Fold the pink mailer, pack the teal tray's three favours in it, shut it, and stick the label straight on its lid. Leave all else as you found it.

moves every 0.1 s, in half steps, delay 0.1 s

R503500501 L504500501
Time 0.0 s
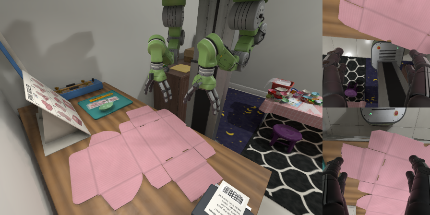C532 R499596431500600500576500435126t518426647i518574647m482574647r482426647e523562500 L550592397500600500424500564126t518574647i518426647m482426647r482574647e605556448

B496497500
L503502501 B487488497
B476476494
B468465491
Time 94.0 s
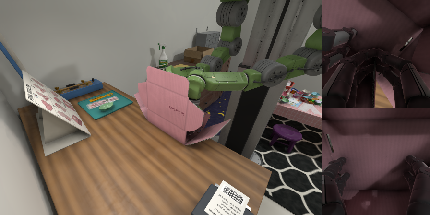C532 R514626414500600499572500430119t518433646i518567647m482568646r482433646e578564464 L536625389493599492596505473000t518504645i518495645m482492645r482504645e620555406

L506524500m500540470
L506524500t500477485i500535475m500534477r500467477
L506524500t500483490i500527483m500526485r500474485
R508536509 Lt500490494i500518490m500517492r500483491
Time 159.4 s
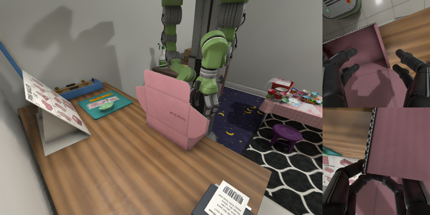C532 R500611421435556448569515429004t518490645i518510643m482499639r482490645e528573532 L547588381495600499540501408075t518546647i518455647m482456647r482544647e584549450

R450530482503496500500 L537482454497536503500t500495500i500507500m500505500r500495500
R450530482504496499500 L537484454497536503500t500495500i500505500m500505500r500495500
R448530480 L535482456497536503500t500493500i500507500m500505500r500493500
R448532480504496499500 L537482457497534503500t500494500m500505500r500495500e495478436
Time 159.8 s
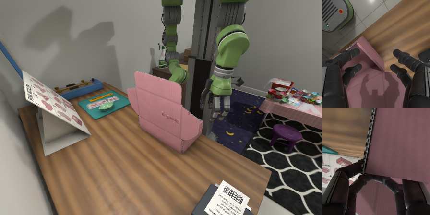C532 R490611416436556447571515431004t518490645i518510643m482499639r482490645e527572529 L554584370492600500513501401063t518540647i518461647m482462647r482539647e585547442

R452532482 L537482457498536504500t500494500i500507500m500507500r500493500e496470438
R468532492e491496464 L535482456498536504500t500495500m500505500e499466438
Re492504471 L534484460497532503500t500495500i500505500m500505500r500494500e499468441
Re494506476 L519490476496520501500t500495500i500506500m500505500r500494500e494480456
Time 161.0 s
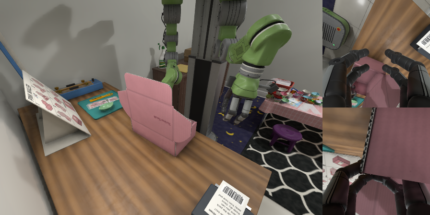C532 R482611411437556446572515432004t518490645i518510643m482499639r482490645e525572525 L565578356488599502477499403034t518526646i518475646m482475646r482524646e588538431

R493526507t500499500i500501500r500499500
R496522507i500499500m500501501r500501500
R498518507t500500499i500501500m500504503r500502499
R500512508t500497499i500504500m500508504r500499499
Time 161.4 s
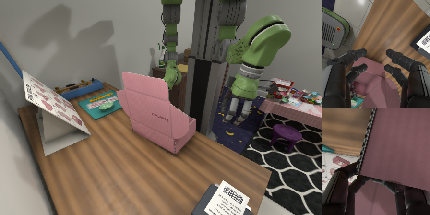C532 R481611411437556446572515432008t518488645i518512643m482497636r482486646e525572525 L564578356488599502477499403036t518526646i518474646m482473647r482526646e588538431

R500488506t500488501i500514503m500524509r500490500
R500462506t500482502i500524503m500537510r500485501
R500446503502500496500t500486502i500524503m500538508
R498450504507500490500i500511501m500516503r500492501
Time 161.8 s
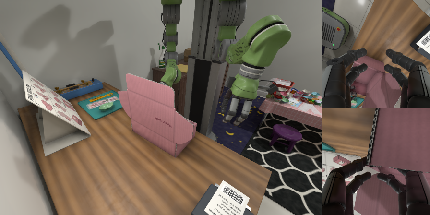C532 R481608412438557447572516433031t518477646i518524645m482516644r482478646e525571526 L564578356488599502477499403036t518526646i518474646m482473647r482526646e588538431

R497468506515502483500i500499500m500502500
R497484506521502475500i500494500m500495500r500498500
R497494506523502470500i500495500
R496496504523502470500
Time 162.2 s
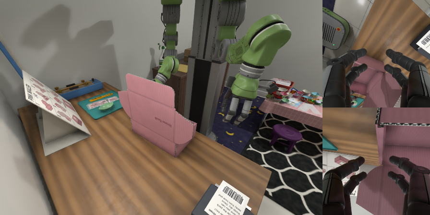C532 R480601412445569453573513434047t518470647i518533646m482532647r482471647e524566522 L564578356488599502477499403036t518526646i518474646m482473647r482526646e588538431

R494496505525502471500
R494496508526502470500
R494498508525502468500
R496498507523502470500
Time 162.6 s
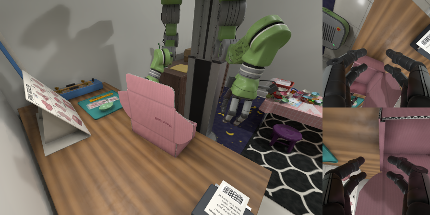C532 R480600413462586467575508434045t518470647i518531646m482530647r482470647e520559512 L564578356488599502477499403036t518526646i518474646m482473647r482526646e588538431

R496498507523502470500
R491498514525502471500
R475500532521504475500
R459502550516504479500
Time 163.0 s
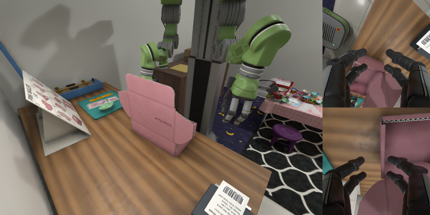C532 R478600414482597483575503434045t518470647i518531646m482530647r482470647e514549502 L564578356488599502477499403036t518526646i518474646m482473647r482526646e588538431

R455506557512506486500
R457504554507506493500
R462506550506504497500
R462506547506504497500
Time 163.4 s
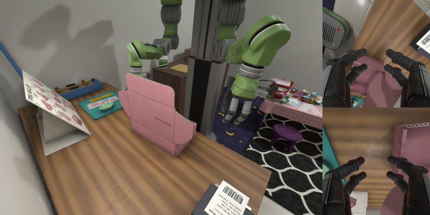C532 R470600424493599492573500431045t518470647i518531646m482530647r482470647e508546504 L564578356488599502477499403036t518526646i518474646m482473647r482526646e588538431

R463506548504504496500
R462506550504506496500
R462506550506506495500
R462506550506504495500
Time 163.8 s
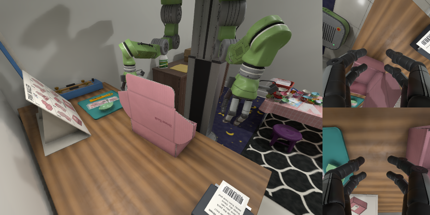C532 R461601434495600496571500429045t518470647i518531646m482530647r482470647e505546508 L564578356488599502477499403036t518526646i518474646m482473647r482526646e588538431

R462506550504504496500
R462506550506504497500
R462504550506506497500
R465504547504504496500
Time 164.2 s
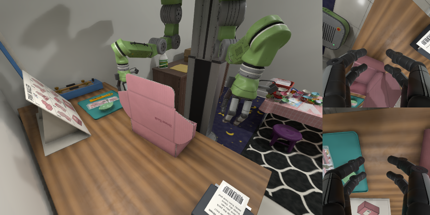C532 R452602445499600500568501427045t518470647i518531646m482530647r482470647e501546511 L564578356488599502477499403036t518526646i518474646m482473647r482526646e588538431

R479504531503502497500
hold
hold
R505502506
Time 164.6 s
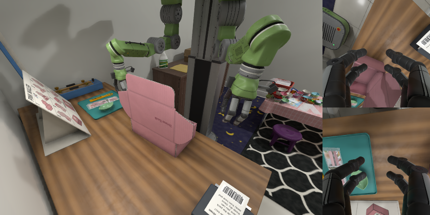C532 R448602450501600502567501426045t518470647i518531646m482530647r482470647e499545512 L564578356488599502477499403036t518526646i518474646m482473647r482526646e588538431

B500501500
B504509500
B509522500
B515535500
